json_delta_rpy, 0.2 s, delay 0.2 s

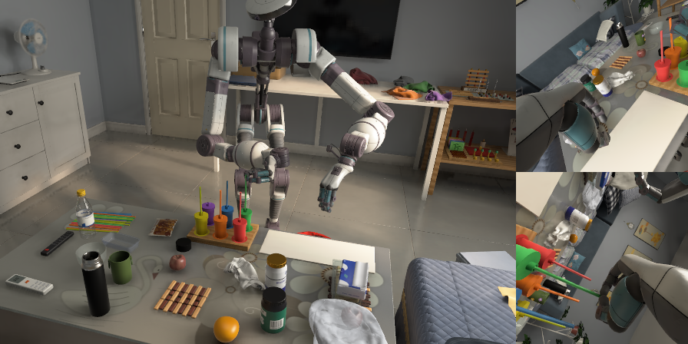R 658 -113 272, 34 -94 -3, 93 34 12, 0, tips 24 48 133, 28 68 136, 9 55 83. L 799 210 220, 0 0 -100, -77 64 0, 21, tips 21 -37 153, 30 -79 155, 6 -79 155. Camera 2145 -167 967, -91 7 -41, 6 100 3

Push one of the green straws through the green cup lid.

{"right": {"position": {"x": 0.1, "y": -0.2, "z": -9.2}}}
